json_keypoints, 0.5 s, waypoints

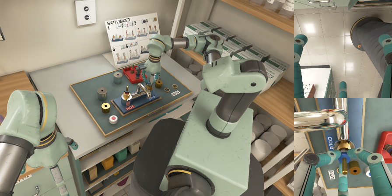R 364 -413 118, 0 0 -100, 46 -89 0, 18, tips 0 -14 146, 15 9 146, -17 10 146. L 379 247 271, 0 0 -100, 0 -100 0, 142, tips 0 82 147, 71 -41 147, -71 -41 147. Base. Camera 115 401 818, 21 -69 -69, -90 -42 14
{"right": {"points": [364.9, -413.5, 238.0, 355.5, -396.6, 118.0, 373.1, -430.2, 117.9], "thumb": [0.0, -13.6, 145.5], "index": [15.2, 9.2, 146.2], "middle": [-17.0, 9.8, 146.1]}, "left": {"points": [379.3, 246.5, 390.6, 379.1, 165.5, 270.6, 379.1, 327.6, 270.7], "thumb": [0.0, 82.0, 146.6], "index": [71.1, -41.1, 146.5], "middle": [-71.1, -41.0, 146.5]}, "base": [0.0, 0.0, 0.000]}

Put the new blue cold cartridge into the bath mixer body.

{"right": {"points": [364.6, -413.5, 234.5, 358.7, -403.1, 114.5, 369.3, -423.8, 114.4], "thumb": [0.0, -8.5, 143.5], "index": [7.1, 5.4, 143.1], "middle": [-9.0, 5.8, 143.1]}, "left": {"points": [379.0, 246.8, 390.6, 379.0, 165.7, 270.7, 378.9, 327.8, 270.6]}, "base": [-0.1, 0.0, 0.000]}
